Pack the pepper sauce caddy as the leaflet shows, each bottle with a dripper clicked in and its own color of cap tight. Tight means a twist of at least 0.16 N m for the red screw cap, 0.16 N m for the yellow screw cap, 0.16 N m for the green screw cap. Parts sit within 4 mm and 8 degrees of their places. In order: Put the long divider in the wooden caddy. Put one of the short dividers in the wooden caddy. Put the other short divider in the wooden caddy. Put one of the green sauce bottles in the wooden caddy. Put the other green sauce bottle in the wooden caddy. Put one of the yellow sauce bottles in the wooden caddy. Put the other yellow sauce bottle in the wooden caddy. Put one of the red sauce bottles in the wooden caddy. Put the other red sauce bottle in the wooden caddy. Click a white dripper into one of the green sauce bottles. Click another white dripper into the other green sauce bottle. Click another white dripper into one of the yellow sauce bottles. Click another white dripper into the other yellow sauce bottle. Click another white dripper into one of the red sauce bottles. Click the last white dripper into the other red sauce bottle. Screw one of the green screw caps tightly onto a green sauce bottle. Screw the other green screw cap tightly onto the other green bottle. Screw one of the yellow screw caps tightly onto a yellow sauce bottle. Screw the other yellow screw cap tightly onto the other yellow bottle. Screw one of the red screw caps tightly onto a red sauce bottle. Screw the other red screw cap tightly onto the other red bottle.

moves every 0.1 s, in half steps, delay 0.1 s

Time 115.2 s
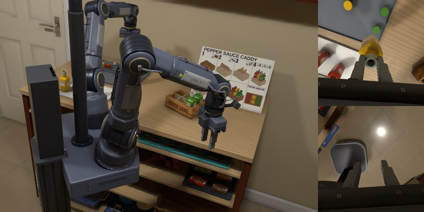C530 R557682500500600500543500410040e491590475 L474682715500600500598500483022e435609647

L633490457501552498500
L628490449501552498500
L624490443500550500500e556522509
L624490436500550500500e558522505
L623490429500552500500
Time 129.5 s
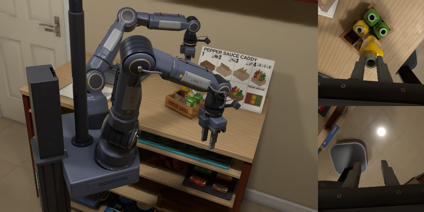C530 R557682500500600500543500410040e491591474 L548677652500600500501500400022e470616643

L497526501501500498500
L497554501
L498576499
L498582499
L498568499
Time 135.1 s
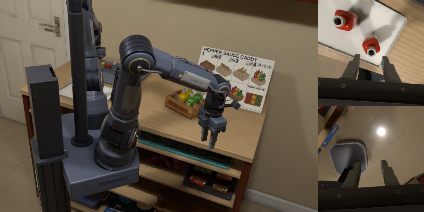C530 R557682500500600500543500410040e491591475 L427698677500600500599500489043e422591615

L501500498
hold
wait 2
L499518497
L500536496
L500546496
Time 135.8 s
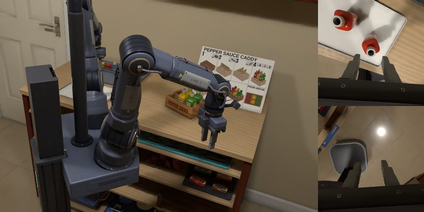C530 R557682500500600500543500410040e491591475 L427700677500600500599500489043e422591616

L499546497
L499542497
L498536499
L498522499
hold
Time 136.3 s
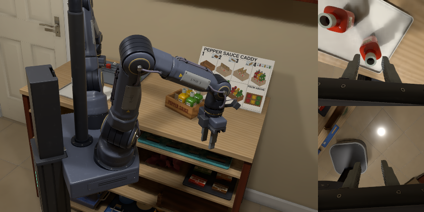C530 R557682500500600500543500410040e491591475 L427711676500600500599500490043e422594624

hold
L499498497502500501460
L499498497500500500460
L499498497500500500460
hold
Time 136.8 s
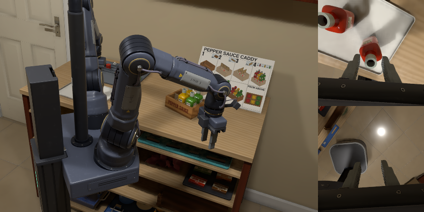C530 R557682500500600500543500410040e491591475 L427712676500600500599500489043e422595624

L498500499500500500470
hold
hold
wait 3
L500468500
L500434500
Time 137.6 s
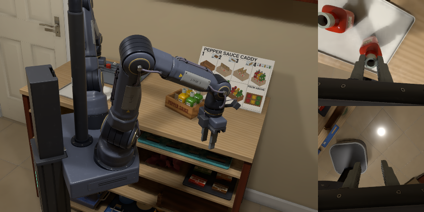C530 R557682500500600500543500410040e491591475 L427712676500600500599500490022e422595624

L504396500
L518380500500502500500
L557396503500516500500
L599428509500530500500
L624464513500536500500
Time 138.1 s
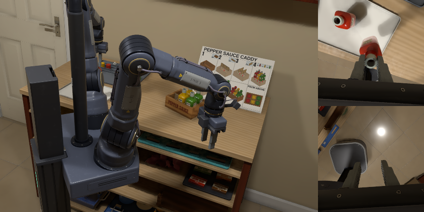C530 R557682500500600500543500410040e491591475 L432689676500600500599500485022e422590610

L634480511500538500500
L636488508501538498500
L641488506501538498500
L639488502501536498500e523528573
L641488501500536500500
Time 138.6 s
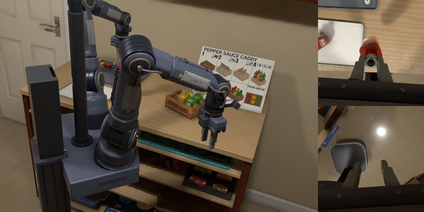C530 R557682500500600500543500410040e491591475 L466683679499600500589500454022e424593621

L634490498501534498500
L637488492501536498500
L637488488501536498500
L637488488500536500500
L639488484500536500500
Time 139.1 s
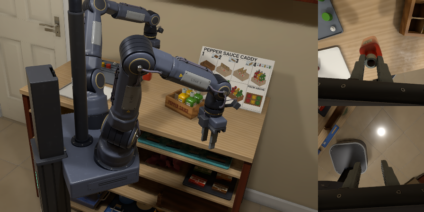C530 R557682500500600500543500410040e491591474 L502681678499600500569501428022e437603640

L638488482499536497500
L634488477499534497500
L625490477501532498500
L603492479501526498500
L575492485501520498500
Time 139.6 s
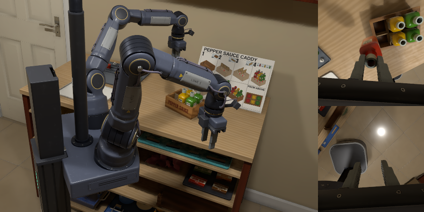C530 R557682500500600500543500410040e491591474 L537678674499600500544500410022e463616647

L539494491
hold
hold
L497496501500500500500
hold
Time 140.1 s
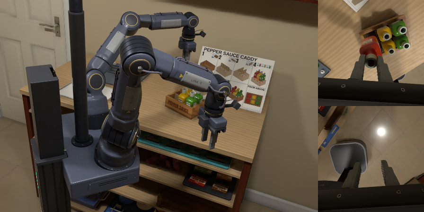C530 R557682500500600500543500410040e490591474 L547678672500600500536500407022e473621646

L498498499
L496502498
L496526498e494508511
L496554498501498498500e493514517
L498576499e495518518
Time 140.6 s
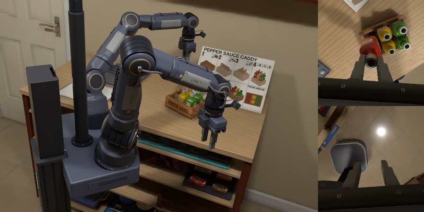C530 R557682500500600500543500410040e491591474 L547680672500600500536500407022e473622647

L496582500e498522517
L496566498
L496550498
L498522499
hold
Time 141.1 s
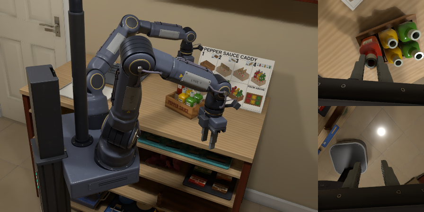C530 R557682500500600500543500410040e491591474 L547698672500600501537500407022e472626651

hold
hold
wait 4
L496516498
L496536498
L496546498
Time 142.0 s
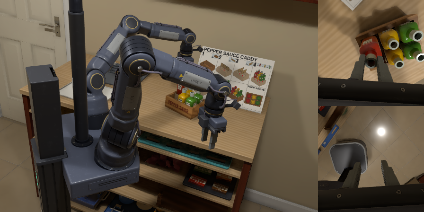C530 R557682500500600500543500410040e491591474 L547700672501600501537500407022e472627651

L498540499
L498532499
L498522499
L498510499
hold
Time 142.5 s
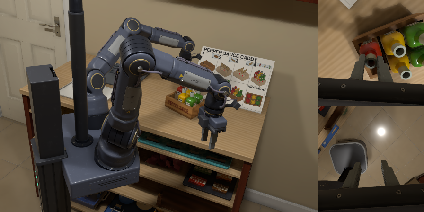C530 R557682500500600500543500410040e491591474 L547710672500600500537500407022e473630652

hold
L498500499500500500518
hold
hold
hold
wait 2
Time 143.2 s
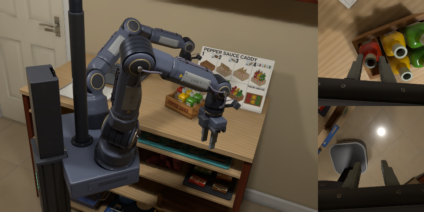C530 R557682500500600500543500410040e491591474 L547711672501600500537500407038e474630653

hold
hold
L496468500
L487442502500498500500
L447438515501484498500
L404458529500470500500
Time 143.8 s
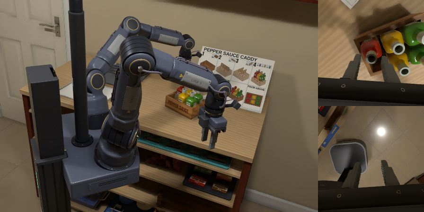C530 R557682500500600500543500410040e491591474 L546705672501600500537500407040e472628652

L373474540500462500500e401448505
L371486539500462500500
L365490538499460502500
L367490534499460502500
L365490534500458500500
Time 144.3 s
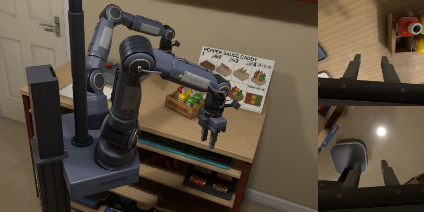C530 R557682500500600500543500410040e491591474 L517698681501600501564500423040e449614650

L365488529500460500500
L362488527500460500500
L365490525499460502503
L365490522499460502500
L364490519500458500500
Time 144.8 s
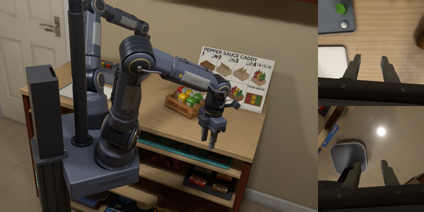C530 R557682500500600500543500410040e491591474 L483696689500600501587500451040e431603640

L363488516500460500500
L362488514500458500500
L366490511500460500500
L362490509500458500500
L363488508498458499500
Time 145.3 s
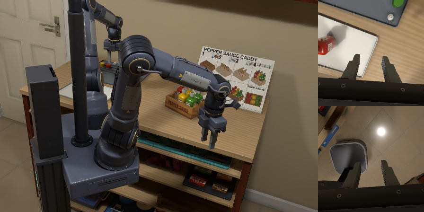C530 R557682500500600500543500410040e491591475 L448694694500600501599500486043e423597629

L359488506499458502500
L366494502499458502500
L377502502500460500500
L419524500500474500500e483510516
L462542500
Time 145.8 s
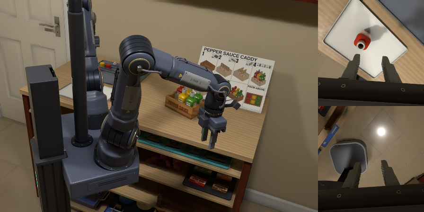C530 R557682500500600500543500410040e491591475 L413692695500600500597500523043e420596626

L492536498
hold
hold
hold
L500516496
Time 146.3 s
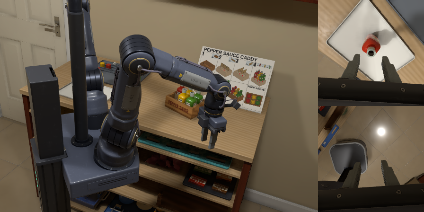C530 R557682500500600500543500410040e491591475 L409698695500600500596500527043e418598629

L501536494
L501548494
L500546496
L499542497
L499536497
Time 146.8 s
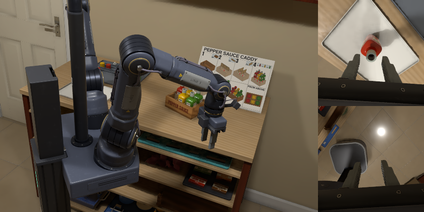C530 R557682500500600500543500410040e491591475 L409707695500600500596500527043e417600633

L501520498
L501506498
hold
L498498499500500500460
L498498499500500500460
L499498497500500500460
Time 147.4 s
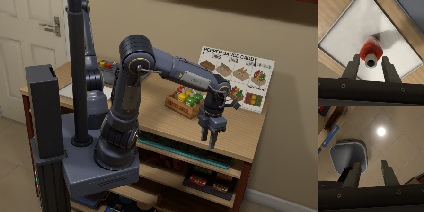C530 R557682500500600500543500410040e491591475 L409712695500600500596500527043e417602636

hold
L499498497500500500462
hold
hold
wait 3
L498468499
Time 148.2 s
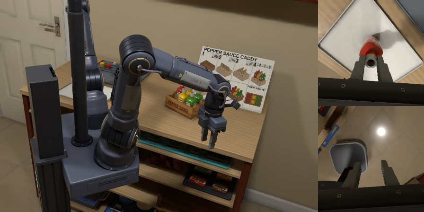C530 R557682500500600500543500410040e491591475 L409712695500600500596500527022e417602636

L501434498
L505396498
L516380495500504500500
L551398493500522500500
L591430489500544500500
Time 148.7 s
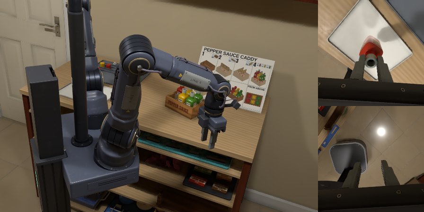C530 R557682500500600500543500410040e491591475 L411691694500600500597500525022e419596627

L623460485500558500500
L634480482500562500500
L635490480501560498500
L633490479501560498500
L633490475498560499500
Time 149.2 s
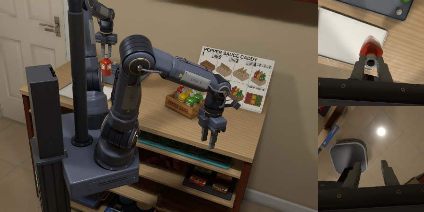C530 R557682500500600500543500410040e491591475 L443684690500600501597501474022e422593621

L636488472498562499500
L635488471501560498500e509516539
L635488466501562498500
L631490465500560500500
L630490462500558500500
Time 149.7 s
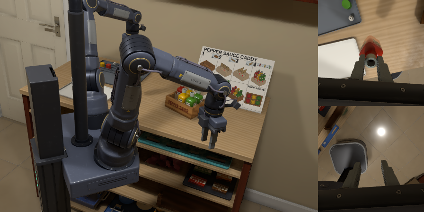C530 R557682500500600500543500410040e491590475 L478681683499600500569501427022e425597629

L632488458501560498500
L629488457499558497500
L628488454498558499500
L627490451500560500500
L625490450501560498500
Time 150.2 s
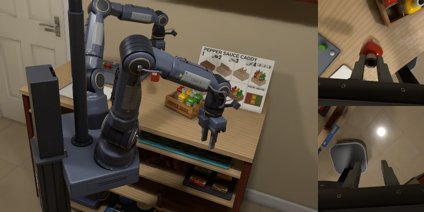C530 R557682500500600500543500410040e491591475 L513679672499600500522500402022e439605643

L616490450501556498500
L596490458500544500500
L570492469500532500500
L533494484501518498500
L510496494
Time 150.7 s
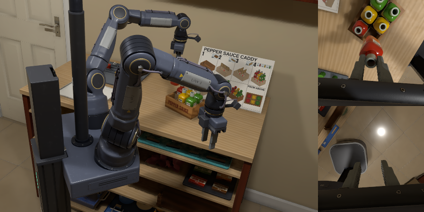C530 R557682500500600500543500410040e491591474 L538677662499600500482500402022e460615648

hold
L498498499
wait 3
L496498498
hold
hold
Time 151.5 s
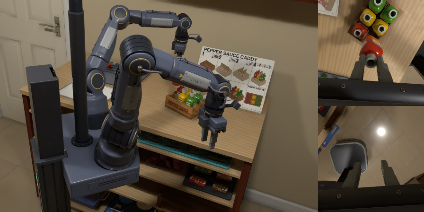C530 R557682500500600500543500410040e491591474 L538677662500600501480501402022e461615647

hold
L498526499e501514512
L498556499
L497582501
L498582499501500498500
L496570498
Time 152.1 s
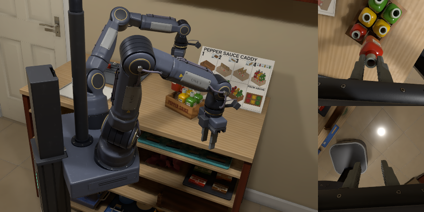C530 R557682500500600500543500410040e491591474 L538687662500600501480501402022e461618650

L498546499
L498524499
hold
hold
hold
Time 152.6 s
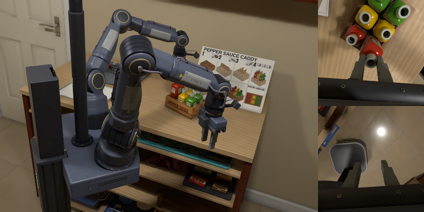C530 R557682500500600500543500410040e491591474 L538699662501600501480501402022e462621652

hold
L498518499
L498538499
L498548499
L498538499
L496530498
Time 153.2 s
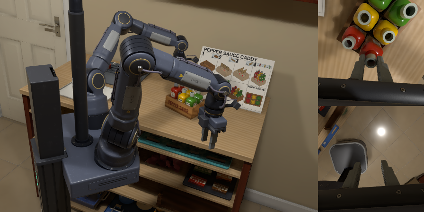C530 R557682500500600500543500410040e491591474 L538707662501600501480501402022e463623653

L496520498
L498510499
hold
hold
L498498499
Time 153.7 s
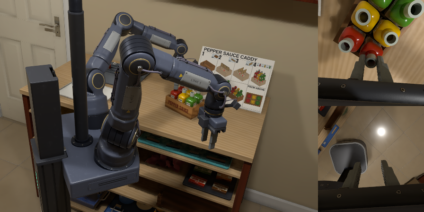C530 R557682500500600500543500410040e491591474 L538710662501600501480501402022e464625654

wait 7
L498498499500500500518
hold
hold
hold
hold
hold
